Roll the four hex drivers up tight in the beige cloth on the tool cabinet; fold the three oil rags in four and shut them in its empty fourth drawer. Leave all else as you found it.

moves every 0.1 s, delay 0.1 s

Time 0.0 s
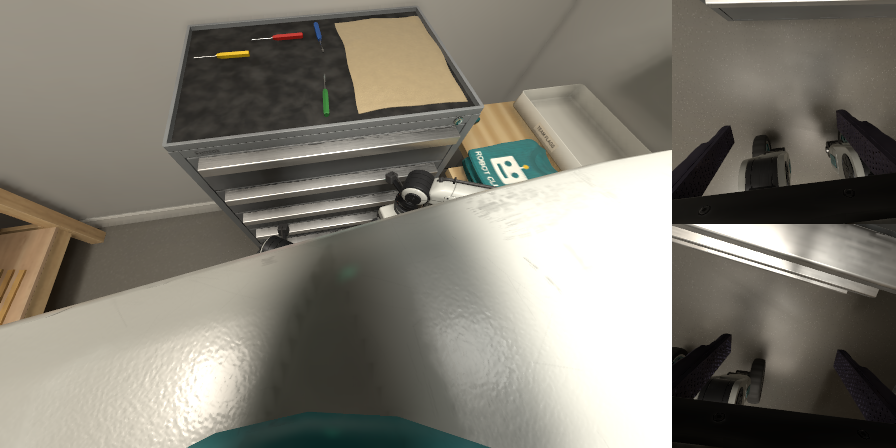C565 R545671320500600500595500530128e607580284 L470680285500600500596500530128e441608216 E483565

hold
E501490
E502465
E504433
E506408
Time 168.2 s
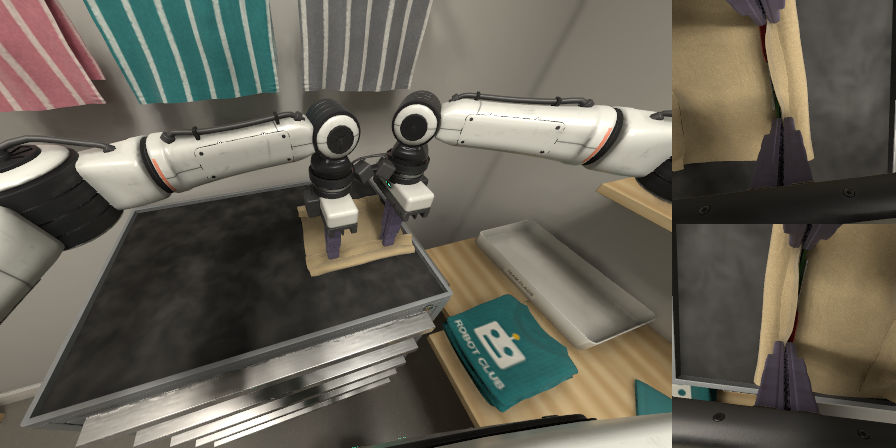C545 R528598333500600500471500596003e597529301 L498598324499600500529501404002e430535292 E492545

R498501506 L498500506
R498500507 L497501507
R498500506 L498501506
R498501504 L499500504
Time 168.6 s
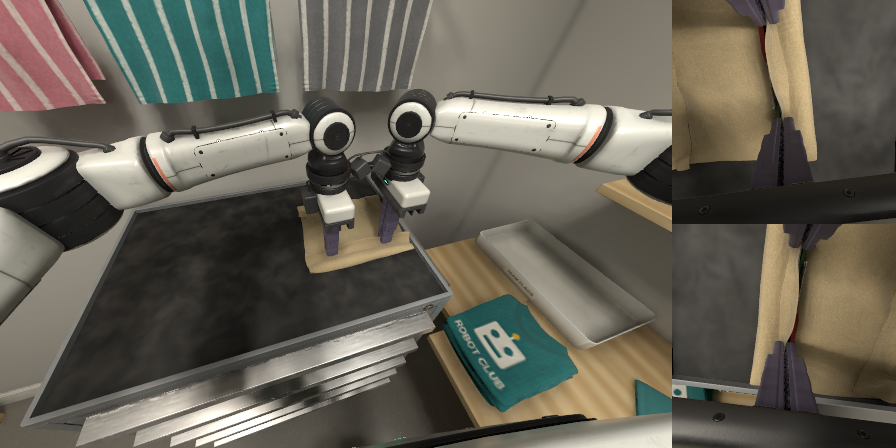C545 R527598335500600500471500596003e595529302 L497598326500600500529500404002e430535292 E492545

R499501503500500500512 L499500503499500500512
hold
hold
hold
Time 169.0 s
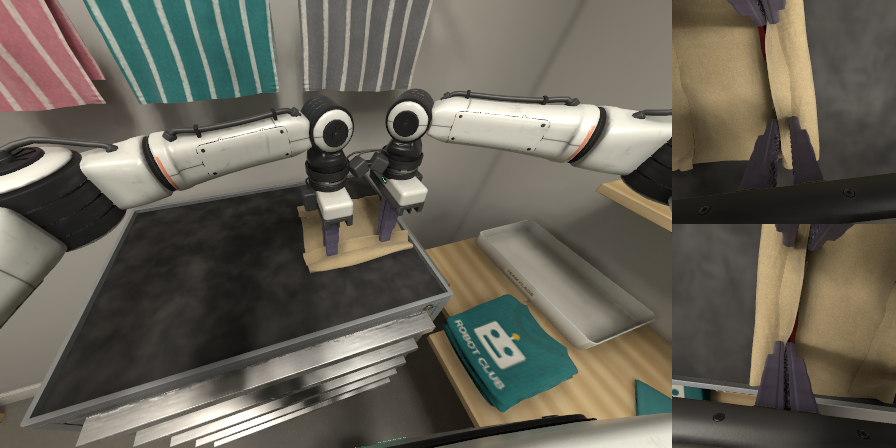C545 R527599336500600500471500596014e594529302 L497598327500600499529499404014e430536292 E492545

hold
hold
hold
hold
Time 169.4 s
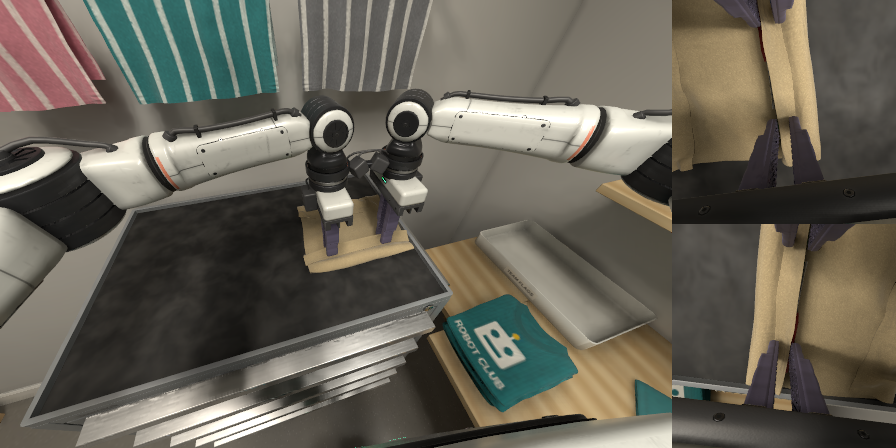C545 R527599336500600500471500596015e594530302 L497598327500600499529499404014e430536292 E492545

R499499502 L500500502
R499499504500499500506 L499499504501500500507
R498497505 L499497505
R499495504501500500516e497494501 L499494504500500500517
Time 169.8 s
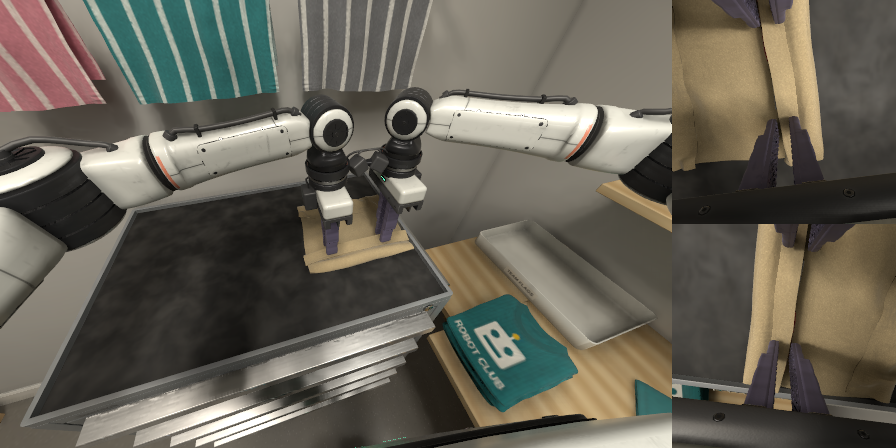C545 R527598337500600500471500596021e593529303 L496598328500600500529500404014e431535292 E492545

R499491502 L500492502
R500490500500500500517 L501491500500500500533
R500493498 L502494498
R500497495500500500517 L503497496500500500517
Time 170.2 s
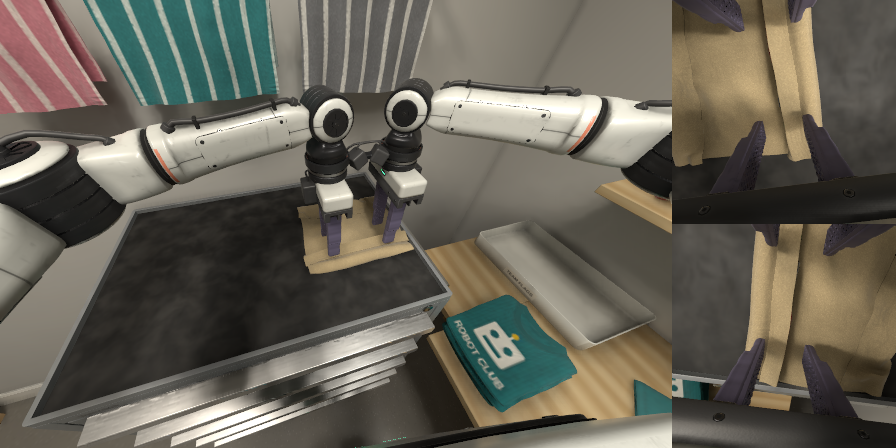C545 R526595338500600500471500596048e593527303 L497595329500600500529500404047e431534292 E492545

R501500490 L506500493
R501500488500500500506 L509500490500500500506
R500500489 L508500491
R500500493 L505500494
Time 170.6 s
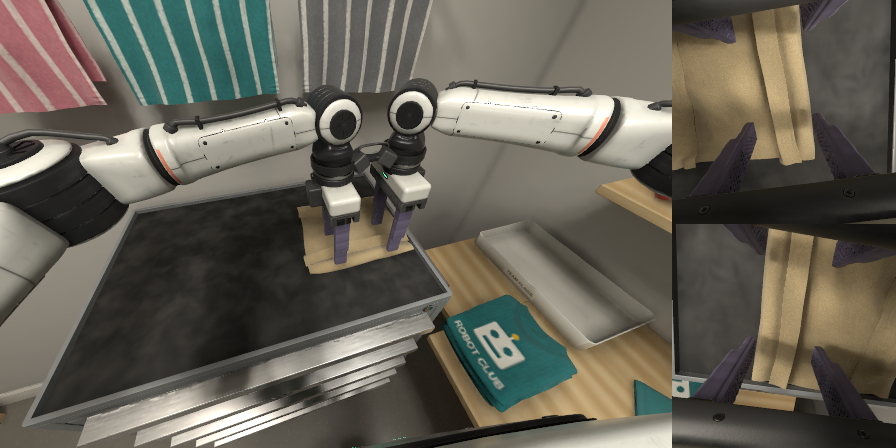C545 R527595334500600501471499596071e595527302 L500595325500600500529500404070e432534292 E492545

R500500497
R500500499
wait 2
R500501501500500500497 L500501501500500500497
R500503501500500500493 L500502502500500501493
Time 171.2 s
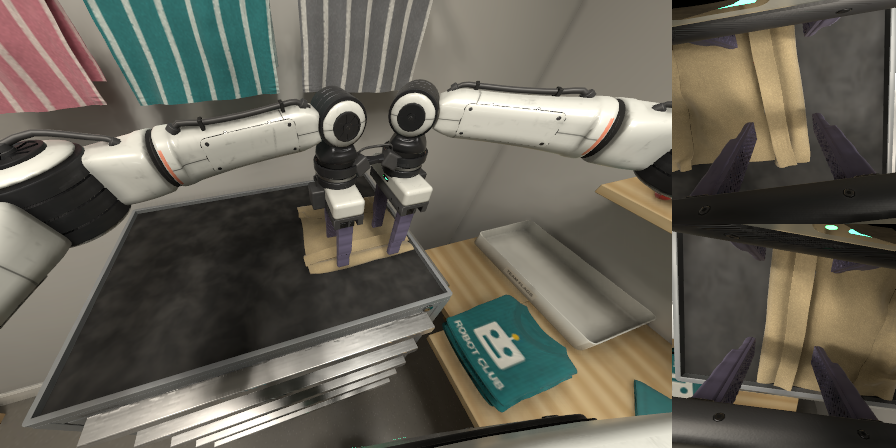C545 R527595333500600500471500596071e595527302 L500595325500600500529500404070e433534292 E492545

R499505502 L499504502
R499506503500500500493 L499506503
R499507503 L498508503500500500493
R499508503 L499508502500500500495
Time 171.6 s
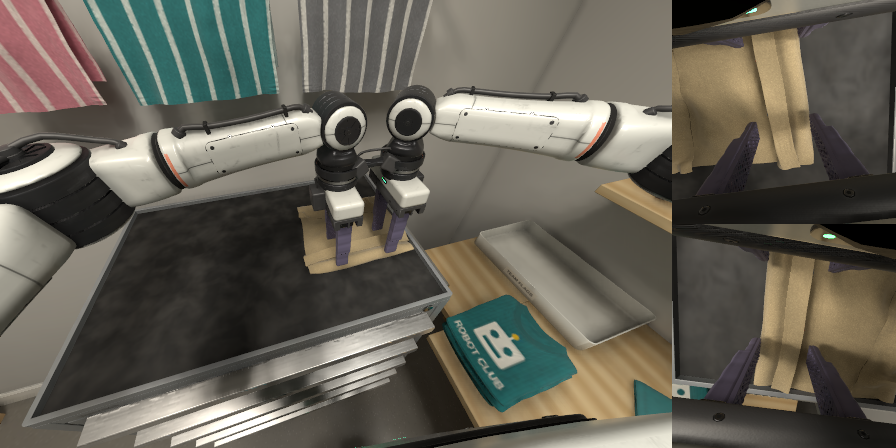C545 R526597333500600500471500596058e595528302 L500597326499600500529500404060e433535292 E492545

R500508502 L499508502
R500508502 L500507502
R499505503 L499505503
R498502504 L499502505
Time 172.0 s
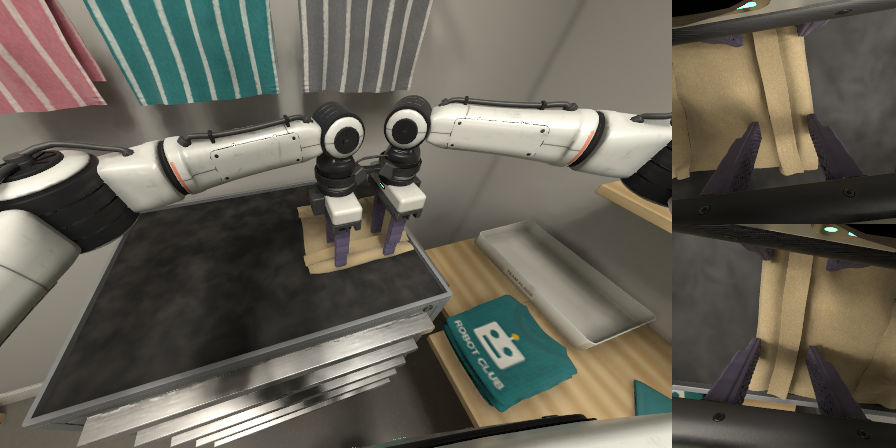C545 R526601335500600500471500596058e594530303 L500601327499600500529500404058e433537292 E492545

R498500507500501500500 L498500507
R498500508 L498500508
R498500508 L497500509
R497500508 L497500508
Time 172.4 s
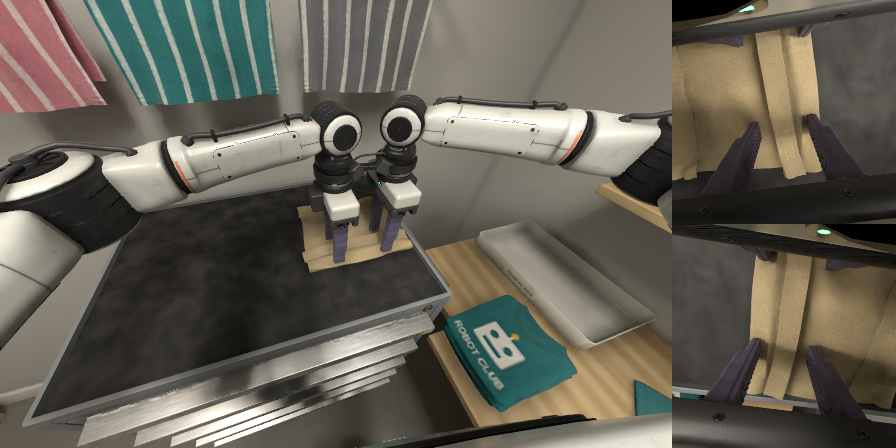C545 R525601338500600500472500596058e592531303 L499601330499600500529500404058e434537292 E492545

R497500508 L498500507
R498500507 L498500507
R499500506 L499500506
R499500504 L499500503
